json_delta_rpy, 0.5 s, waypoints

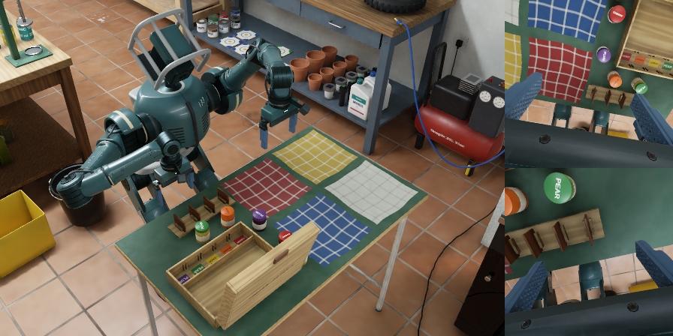R 303 -202 180, -1 1 -100, -2 -100 -1, 110. L 499 68 381, 0 0 -100, 0 -100 0, 110. Base. Camera 1367 -840 1333, -56 51 -65, 68 73 0

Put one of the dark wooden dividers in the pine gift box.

{"right": {"position": {"x": -2.6, "y": -0.1, "z": -19.7}, "rotation": {"roll": 0.0, "pitch": 0.0, "yaw": 0.4}, "grip": 0.50}, "left": {"position": {"x": 0.0, "y": 0.1, "z": 0.0}}, "base": {"forward": -0.2, "left": -0.1, "turn_left": 0.0}}
